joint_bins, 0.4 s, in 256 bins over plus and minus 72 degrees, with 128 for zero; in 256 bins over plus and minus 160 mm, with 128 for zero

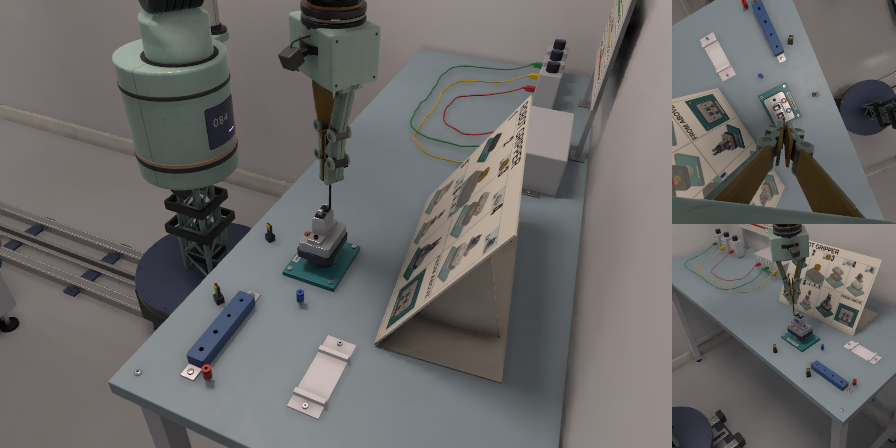R joints 32 32 109 1 39 -89, 635 -378 184, 0 1 -100, -83 56 0, 3. Torso joints 159. Camera 928 -1038 629, -31 73 -61, 91 41 2

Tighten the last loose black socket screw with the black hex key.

128 128 128 128 128 66 0 128
